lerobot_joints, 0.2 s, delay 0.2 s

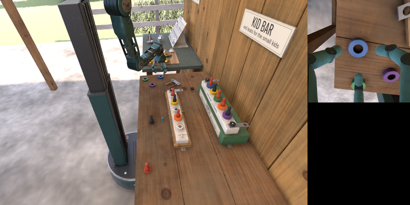R joints -51 6 94 11 -62 163, 319 321 69, -1 -1 -100, -40 -92 1, 70, tips 0 -43 153, 38 22 152, -37 21 153. Torso joints 840. Base. Camera 155 -908 747, 5 77 -64, 99 -11 -5
{"j1.pos": -50.6, "j2.pos": 5.9, "j3.pos": 94.4, "j4.pos": 11.3, "j5.pos": -62.5, "j6.pos": 162.6, "grip.pos": 47, "thumb_x.pos": 0.0, "thumb_y.pos": -43.3, "thumb_z.pos": 152.7, "index_x.pos": 38.1, "index_y.pos": 22.0, "index_z.pos": 152.3, "middle_x.pos": -37.1, "middle_y.pos": 21.4, "middle_z.pos": 152.7, "t1.pos": 840.1, "forward.pos": 0.0, "left.pos": 0.0, "turn_left.pos": 0.0}

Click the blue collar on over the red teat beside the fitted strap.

{"j1.pos": -50.8, "j2.pos": 6.0, "j3.pos": 91.4, "j4.pos": 11.6, "j5.pos": -59.1, "j6.pos": 161.8, "grip.pos": 48, "thumb_x.pos": 0.0, "thumb_y.pos": -43.1, "thumb_z.pos": 152.6, "index_x.pos": 38.4, "index_y.pos": 21.9, "index_z.pos": 152.3, "middle_x.pos": -37.3, "middle_y.pos": 21.3, "middle_z.pos": 152.6, "t1.pos": 840.2, "forward.pos": 0.0, "left.pos": 0.0, "turn_left.pos": 0.0}
